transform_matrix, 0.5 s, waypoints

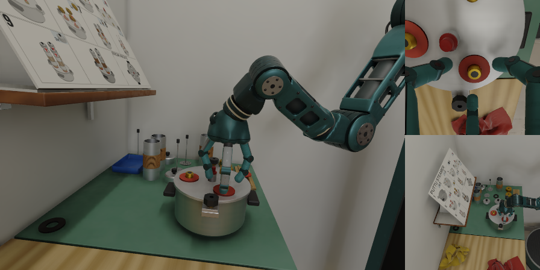R 528 116 137, 0 -1 -100, -83 56 0, 65, tips 0 -40 152, 34 20 152, -38 22 152. Base. Camera 576 568 341, 2 -97 -22, -100 -4 7
matrix: -0.561 -0.828 -0.001 0.528 -0.828 0.561 -0.005 0.116 0.005 -0.002 -1.000 0.137; gripper: 0.065; thumb: 0.000 -0.040 0.152; index: 0.034 0.020 0.152; middle: -0.038 0.022 0.152
base: 0.000 0.000 0.000

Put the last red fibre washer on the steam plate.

matrix: -0.561 -0.828 -0.003 0.528 -0.828 0.561 -0.006 0.117 0.006 -0.001 -1.000 0.151; gripper: 0.063; index: 0.035 0.020 0.152; middle: -0.034 0.020 0.152
